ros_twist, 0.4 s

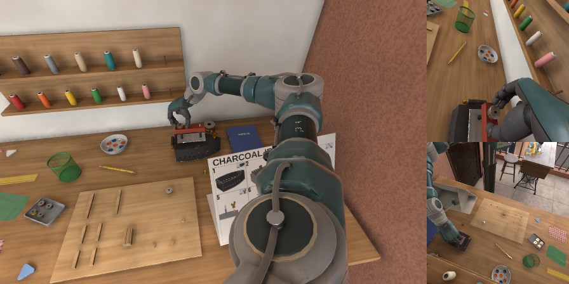R 526 -556 177, -2 -1 -100, 99 14 -2, 34, tips 15 22 125, 24 71 126, 7 71 125, -10 41 66, -21 39 59. Base. Head -60 45. Camera 94 -77 705, 36 -61 -71, -86 -51 0

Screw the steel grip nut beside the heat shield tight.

twist: {linear: {x: 0.007, y: 0.000, z: 0.001}, angular: {x: 0.02, y: -0.02, z: 1.20}}
gripper: {position: 0.034}
thumb: {thumb_x: 0.000, thumb_y: 0.000, thumb_z: 0.000}
index: {index_x: 0.000, index_y: 0.000, index_z: 0.000}
middle: {middle_x: 0.000, middle_y: 0.000, middle_z: 0.000}
ring: {ring_x: 0.000, ring_y: 0.000, ring_z: 0.000}
little: {little_x: 0.000, little_y: 0.000, little_z: 0.000}
cmd_vel: {linear: {x: 0.000, y: 0.000}, angular: {z: 0.000}}
head: {pan: 0.00, tilt: 0.00}
